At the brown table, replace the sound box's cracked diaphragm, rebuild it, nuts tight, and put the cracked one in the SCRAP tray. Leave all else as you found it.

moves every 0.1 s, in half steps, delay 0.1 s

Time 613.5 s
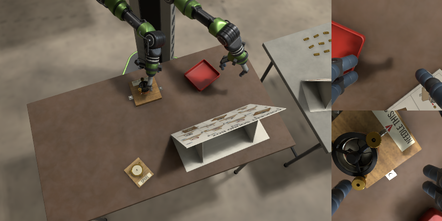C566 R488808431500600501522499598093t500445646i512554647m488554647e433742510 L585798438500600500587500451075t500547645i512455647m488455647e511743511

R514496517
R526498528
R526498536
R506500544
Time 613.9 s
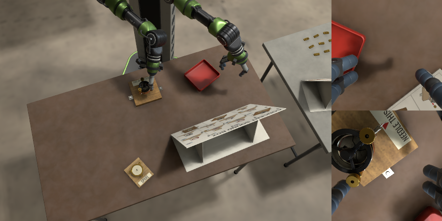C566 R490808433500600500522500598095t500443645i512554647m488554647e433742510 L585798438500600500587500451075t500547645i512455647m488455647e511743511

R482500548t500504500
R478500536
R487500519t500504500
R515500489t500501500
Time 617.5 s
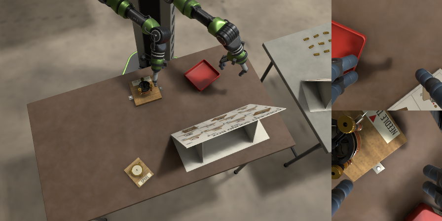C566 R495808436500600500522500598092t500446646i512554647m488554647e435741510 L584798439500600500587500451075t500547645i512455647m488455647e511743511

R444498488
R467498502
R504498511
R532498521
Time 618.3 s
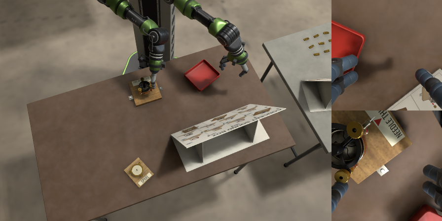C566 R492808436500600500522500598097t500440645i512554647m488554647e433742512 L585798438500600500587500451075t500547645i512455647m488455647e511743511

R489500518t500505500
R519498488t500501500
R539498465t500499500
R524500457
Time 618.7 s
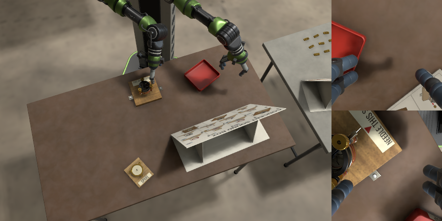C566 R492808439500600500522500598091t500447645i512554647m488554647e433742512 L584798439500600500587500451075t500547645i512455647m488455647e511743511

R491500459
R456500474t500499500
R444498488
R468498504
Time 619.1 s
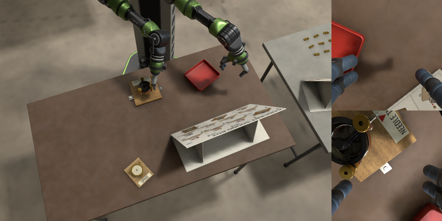C566 R492808432500600500522500598092t500445645i512554647m488554647e434741509 L585798438500600500587500451075t500547645i512455647m488455647e511743511

R504498511
R530498522
R536498533t500501501
R512498544t500504501
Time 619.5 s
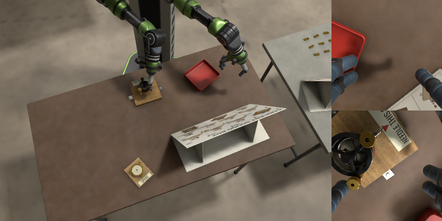C566 R490808433500600500522500598098t500440644i512554647m488554647e433742511 L584798438500600500587500451075t500547645i512455647m488455647e511743511

R487498550t500507502
R479496540t500508501
R484492524t500506501
R488486508
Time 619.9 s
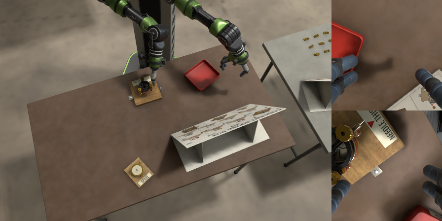C566 R492807439500600499520501598094t500444646i512554647m488554647e430743514 L585798439500600500587500451075t500547645i512455647m488455647e511742511

R489478497t500499500
R471484495
R449492499
R438500503
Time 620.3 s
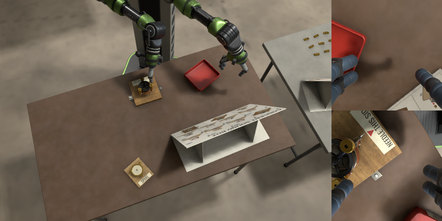C566 R488804440500600500522500598091t500446646i512554647m488554647e429743515 L584798439500600500587500451075t500547645i512455647m488455647e511743511

R437504505t500499500
R453514504
R472520505
R489518504
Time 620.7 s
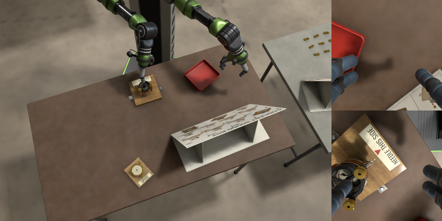C566 R478805440500600500522500598092t500445646i512554647m488554647e423744520 L585798439500600500587500451075t500547645i512455647m488455647e511743511

hold
hold
R501500502
hold
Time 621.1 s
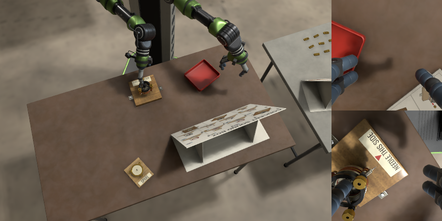C566 R477808440500600500522500598093t500445646i512554647m488554647e422744521 L585798438500600500587500451075t500547645i512455647m488455647e511743511

R501500504
R507500510
R514500519
R514500525
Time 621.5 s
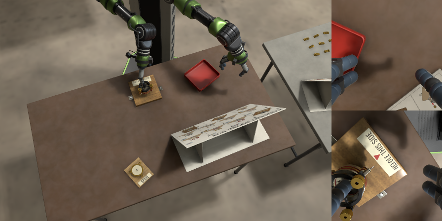C566 R478808441500600500522500598093t500445646i512554647m488554647e422744520 L585798439500600500587500451075t500547645i512455647m488455647e511743511

R512500530
R506500532
R505500534t500507500
R499502536t500509501
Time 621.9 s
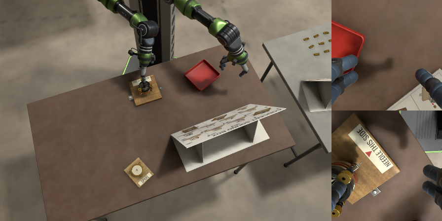C566 R480808445500600499521501598100t500437645i512554647m488554647e422744522 L585798438500600500587500451075t500547645i512455647m488455647e511743511

R496502533t500512501
R501502516t500511501
R511502496
R519500473t500499500
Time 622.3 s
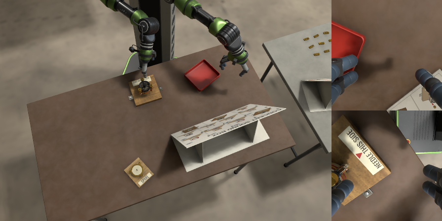C566 R481808449500600500521500598089t500448645i512554647m488554647e420744523 L585798439500600500587500451075t500547645i512455647m488455647e511742511

R513498462t500496500
R496500459
R482498464t500497500
R468500479
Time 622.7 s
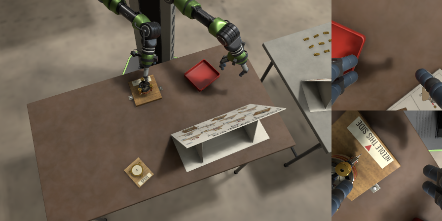C566 R482808441500600500522500598092t500445645i512554647m488554647e424744519 L585798438500600500587500451075t500547645i512455647m488455647e511743511

R465498496
R477498507
R497496516t500495500
R517496526t500498500
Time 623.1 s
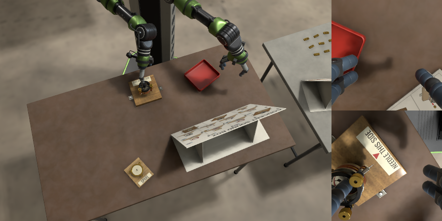C566 R478808441500600500522500598093t500444645i512554647m488554647e422744520 L584798439500600500587500451075t500547645i512455647m488455647e511743511

R524498535
R508500544t500503500
R484500549
R479500538t500505500
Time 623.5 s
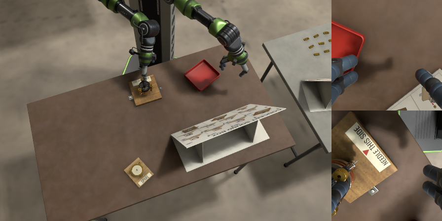C566 R481808446500600499521500598096t500441645i512554647m488554647e422744521 L585798438500600500587500451075t500547645i512455647m488455647e511743511

R487502519t500505500
R515500489
R537498465t500500501
R524498457t500498500
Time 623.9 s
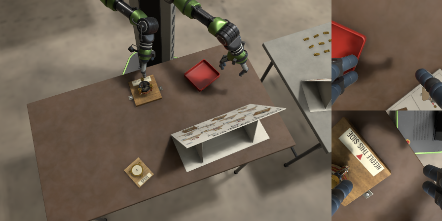C566 R482808447500600500522500598091t500446645i512554647m488554647e422744521 L584798439500600500587500451075t500547645i512455647m488455647e511742511

R491500459
R458500473t500499500
R444500488
R467498502
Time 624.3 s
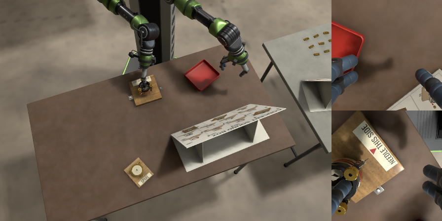C566 R479808441500600500522500598092t500445645i512554647m488554647e423744520 L585798438500600500587500451075t500547645i512455647m488455647e511743511

R504498511
R530500522
R534500533
R512500544
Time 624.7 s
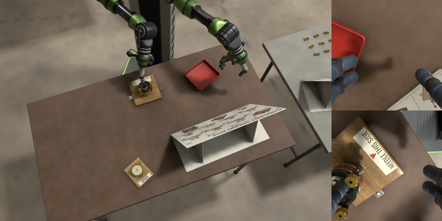C566 R479808443500600500522500598097t500440645i512554647m488554647e422744521 L584798439500600500587500451075t500547645i512455647m488455647e511743511

R486498548t500506501
R479500538t500507501
R487500519
R515500489
